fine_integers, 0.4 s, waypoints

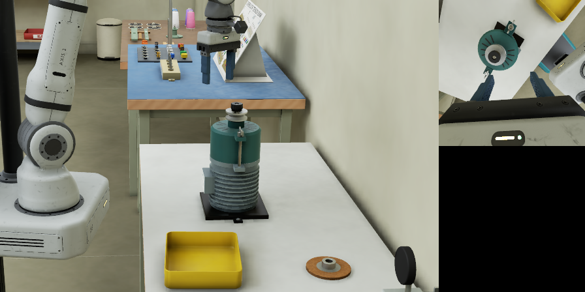R 447 239 1089, 0 1 -100, -69 -72 0, 71. Base. Camera 558 -1609 1531, -5 95 -32, 100 6 3
44665,23923,108921,-29107,11682,71,7146,0,0,0

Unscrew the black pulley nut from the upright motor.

46891,24220,108178,-22484,21851,47,5046,-56,8,-9
